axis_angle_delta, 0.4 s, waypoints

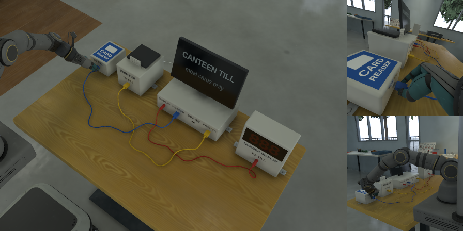R 637 55 799, 52 -7 -85, -12 -99 1, 4, tips 9 28 103, 13 51 106, 6 38 53. Base. Camera -92 -829 1913, 51 32 -80, 57 -82 4

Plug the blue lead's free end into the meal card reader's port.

position: 0.7 0.1 0.0; rotation: 0.13 -0.19 -0.97 2.0; gripper: 0.0; thumb: 1.1 2.9 -1.5; index: 0.7 -3.3 -1.8; middle: 0.0 0.0 0.0
base: 0.0 0.0 0.0
